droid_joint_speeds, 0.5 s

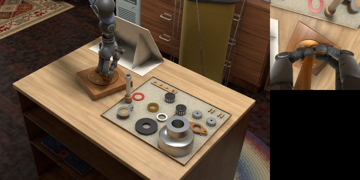R joints 86 61 -106 106 -73 -7 152, 669 -442 105, -1 0 -100, 95 -30 0, 4, tips 0 -15 159, 15 12 160, -15 13 160. Torso joints 841. Base. Camera 2101 -10 1175, -77 -16 -62, -21 98 0

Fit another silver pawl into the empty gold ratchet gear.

[0.00, 0.00, -0.01, 0.00, 0.01, 0.00, 0.01, 0.98, 0.000, 0.000, 0.000, 0.000, 0.000, 0.000, 0.000, 0.000, 0.000, -0.007, 0.000, 0.000, 0.000]
